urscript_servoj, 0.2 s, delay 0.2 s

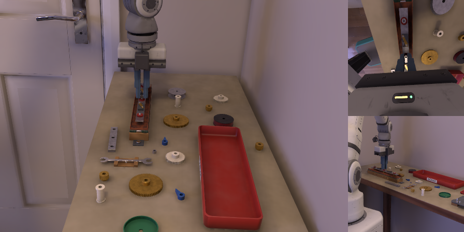R joints -17 24 109 0 47 -61, 534 144 61, 0 1 -100, 98 -21 0, 7. Torso joints 435. Base. Camera 367 -687 444, 26 85 -47, 96 -27 5
servoj([-0.2918, 0.4124, 1.8964, 0.0059, 0.8283, -1.0715])
rq_move(239)
set_torso([0.435])
set_base([0.000, 0.000, 0.0000])

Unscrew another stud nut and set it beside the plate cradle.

servoj([-0.2903, 0.4089, 1.8976, 0.0103, 0.8297, -2.0316])
rq_move(255)
